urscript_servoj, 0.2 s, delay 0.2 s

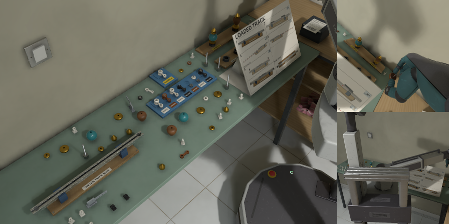R joints 68 96 182 29 -74 -53, 404 -629 285, 0 1 -100, 95 -30 -1, 3, tips 18 31 104, 18 65 105, 7 34 80, -8 30 73, -18 31 65. Torso joints 693. Base. Camera 292 1058 1203, 26 -62 -74, -92 -39 0
servoj([1.1884, 1.6816, 0.182, 0.5063, -1.2843, -0.9311])
rq_move(247)
set_thumb([0.018, 0.031, 0.104])
set_index([0.018, 0.065, 0.105])
set_middle([0.007, 0.034, 0.080])
set_ring([-0.008, 0.030, 0.073])
set_little([-0.018, 0.031, 0.065])
set_torso([0.693])
set_base([0.000, 0.000, 0.0000])

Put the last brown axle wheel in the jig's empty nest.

servoj([1.0561, 1.6968, 0.128, 0.3017, -1.1327, -0.5136])
rq_move(251)
set_thumb([0.018, 0.032, 0.103])
set_index([0.018, 0.063, 0.104])
set_little([-0.017, 0.031, 0.065])
